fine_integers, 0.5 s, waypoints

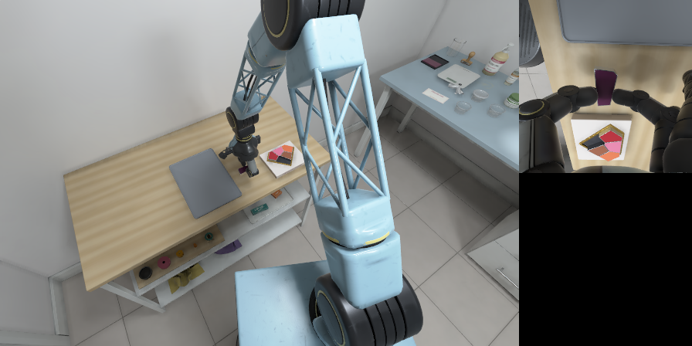R 629 171 66, 0 0 -100, 92 39 0, 18, tips 0 -23 158, 30 111 167, 0 19 160, -30 111 167. Camera 12 194 882, 58 -7 -81, -13 -99 0
62908,17125,6567,-17319,-26170,46,1828,0,-2257,15814,3034,11147,16697,0,1901,16022,-3034,11115,16719

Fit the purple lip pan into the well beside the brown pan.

65743,6398,6524,-24717,-19317,50,343,0,-2047,15719,3034,11106,16725,0,1682,15934,-3034,11243,16646
